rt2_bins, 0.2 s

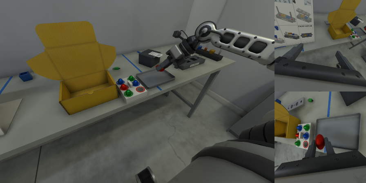R 447 -346 95, 44 46 -77, 30 -88 -36, 28. L 284 336 218, 72 -38 -58, -45 -89 2, 110. Base. Head -28 42. Camera 114 -39 336, 66 -35 -67, -47 -88 0

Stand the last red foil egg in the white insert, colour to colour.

0 124 148 128 148 145 134 195 128 128 128 128 128 128 0 128 128 128 128 128
